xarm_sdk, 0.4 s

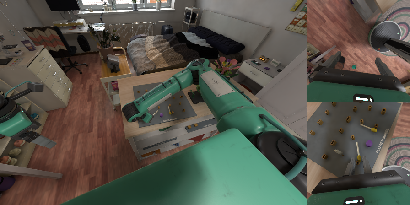R 486 -135 889, 28 -53 -80, -89 -46 -1, 24. L 411 285 1104, -1 1 -100, -83 -55 0, 110. Base. Camera 137 -17 1449, 60 -24 -76, -36 -93 1
right.set_servo_cartesian([485.7, -135.2, 889.4, -179.3, -37.2, -63.2])
right.set_gripper_position(182)
left.set_servo_cartesian([410.9, 284.8, 1103.7, 179.9, 0.4, -56.4])
left.set_gripper_position(850)
base.move(0.0, 0.0, 0.0)

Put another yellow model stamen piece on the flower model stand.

right.set_servo_cartesian([486.4, -137.9, 886.5, -179.6, -36.9, -63.0])
left.set_servo_cartesian([410.7, 284.7, 1103.4, 179.9, 0.4, -56.4])
